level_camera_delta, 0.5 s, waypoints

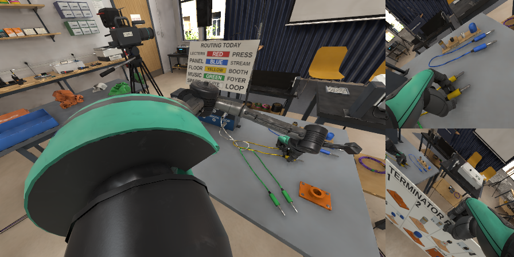R 624 108 -199, -6 100 -2, 41 4 91, 0, tips 15 40 125, 21 53 126, 3 51 123, -12 48 122, -27 48 108. L 362 467 342, 3 100 -1, -38 0 -92, 15, tips 16 -34 123, 23 -64 125, 6 -64 124, -10 -40 65, -21 -39 59. Base. Head 69 37. Camera 481, -5 63 77, 100 9 0

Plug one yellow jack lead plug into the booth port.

R500499500t499533483i498476488m501493496r501496498l500500501 L500501500500500500508t499505501i501500501m500500502r500500502l500500501 B500500500 E500500
